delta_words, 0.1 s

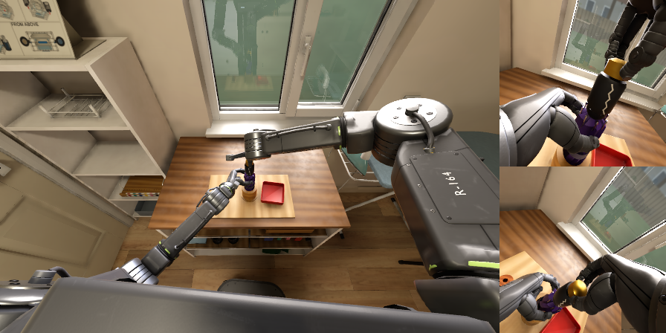R 0 495 410, 0 100 -1, -8 1 100, 22, tips 13 22 104, 20 57 105, 5 56 105, -8 34 54, -18 33 48. L -7 601 410, 79 50 35, 40 0 -92, 40, tips 13 -10 104, 18 -63 106, 5 -64 105, -8 -36 47, -18 -35 43. Base. Head 5 52. Camera 762, 0 79 61, 100 0 0

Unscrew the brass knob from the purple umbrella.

R near 1 ccw 28 close 15t501515496i499492498m500494498r500500498l500500499 L right 1 tipaway 0 close 15t502471493i499516496m500513496r500501501l500500500 B500500500
